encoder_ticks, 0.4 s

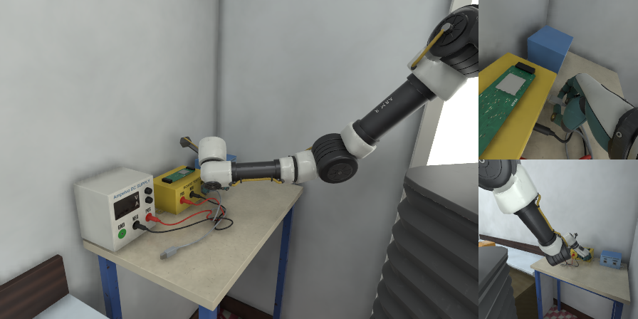R joints 22 27 61 -15 -90 128, 416 -594 28, 24 -22 -95, -67 -74 1, 3, tips 17 33 106, 18 59 108, 6 44 67, -10 40 60, -21 40 54. Torso joints 378. Camera 545 250 442, -24 -91 -33, -97 24 4
2294,2361,2743,1872,1029,3500,3,17,33,106,18,59,108,6,44,67,-10,40,60,-21,40,54,378

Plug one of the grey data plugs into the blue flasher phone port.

2241,2363,2822,1885,992,3513,0,20,51,96,22,41,97,6,44,64,-10,41,57,-21,41,51,378
